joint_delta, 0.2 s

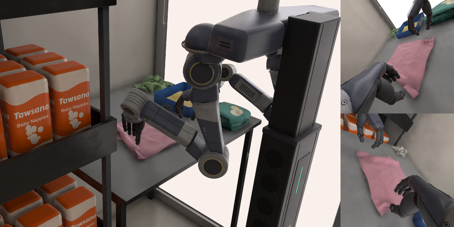R joints 27 -20 -46 130 2 -75 -24, 335 -39 885, 8 6 -99, 81 58 10, 34, tips 15 23 125, 21 71 125, 4 71 125, -13 72 121, -27 74 110. L joints 37 -8 -3 126 41 -100 -59, 336 221 884, 8 -7 -99, -77 63 -10, 35, tips 15 -22 124, 21 -72 126, 4 -72 125, -13 -73 122, -28 -75 109. Torso joints 594. Base. Camera -556 1014 1560, 61 -66 -44, -71 -70 6

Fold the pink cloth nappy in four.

R518562444507464457601506t500497500i500503500m500503500r500503500l500503500 L491521487526473509581504t500502500i500498500m500498500r500498500l500498500 B500500500
